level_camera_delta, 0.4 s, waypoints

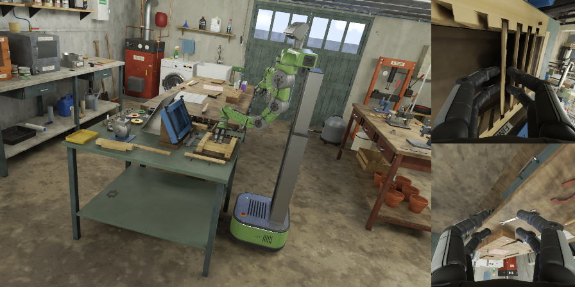R 480 579 2634, -20 91 38, -89 0 -47, 48, tips 18 -32 147, 18 32 146, -18 32 146, -18 -32 146. L 130 793 1887, -14 74 -66, -16 -68 -72, 12, tips 18 14 146, 18 -14 146, -18 -14 146, -18 14 146. Base. Camera 833, 6 39 92, 99 -14 0

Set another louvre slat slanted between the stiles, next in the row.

R500500500500500500501t500500501i500500500m500500500r500500500 L513465563505518492501t500500500i500499500m500500500r500501501 B500500500
